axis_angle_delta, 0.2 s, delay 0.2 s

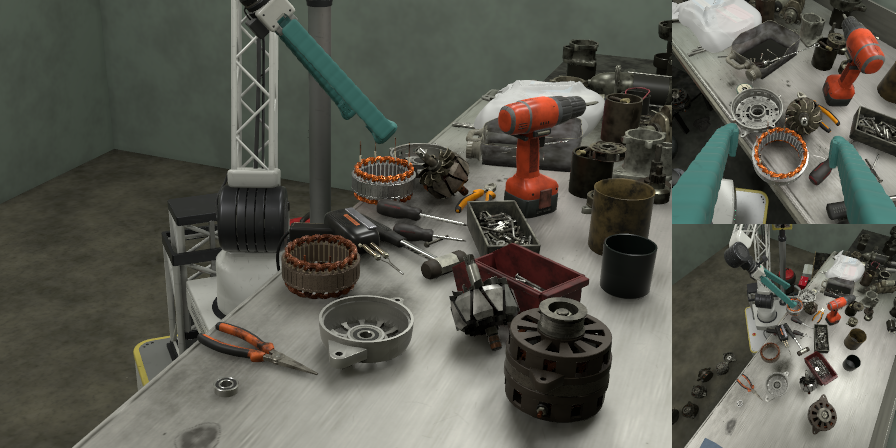R 331 159 165, 2 64 -77, 100 0 3, 150. Camera 1947 -485 715, -86 31 -41, 34 94 0

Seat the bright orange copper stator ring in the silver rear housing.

position: -0.5 0.7 -1.8; rotation: 0.02 0.97 -0.25 1.5
